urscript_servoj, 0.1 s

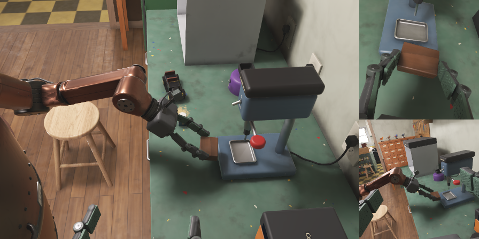R joints 17 31 3 132 -85 64 -35, 390 -47 415, 26 96 -7, 96 -25 11, 138. L joints -4 41 7 119 -138 61 4, 542 342 99, 75 -13 -65, -17 -98 0, 74. Torso joints 490. Camera 420 -282 853, 6 69 -72, 100 -8 1
servoj([0.2917, 0.5414, 0.0496, 2.3036, -1.4779, 1.1128, -0.6058]) # right
rq_move(0) # right
servoj([-0.0647, 0.7173, 0.1169, 2.0714, -2.4112, 1.0639, 0.0705]) # left
rq_move(119) # left
set_torso([0.490])

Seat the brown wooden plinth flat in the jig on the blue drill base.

servoj([0.2915, 0.5408, 0.0496, 2.3036, -1.4770, 1.1129, -0.6066]) # right
servoj([0.0432, 0.6337, 0.0932, 2.0404, -2.6193, 1.1647, 0.2138]) # left
rq_move(139) # left
